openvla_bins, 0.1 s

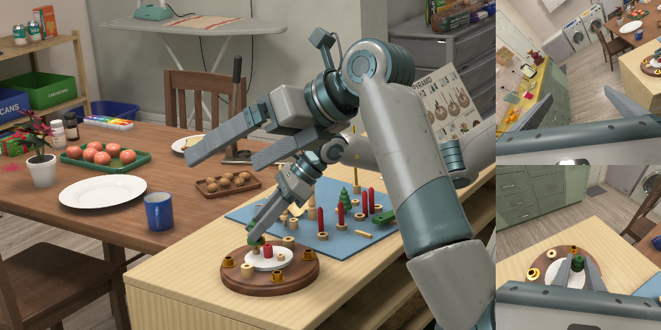R 12 149 1856, -63 75 18, -14 -34 93, 29. L -27 -9 1145, -71 41 57, 64 5 77, 128. Base. Camera 876, -9 -93 -35

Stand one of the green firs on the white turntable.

128 128 128 128 128 128 0 128 128 128 128 128 128 255 128 128 128
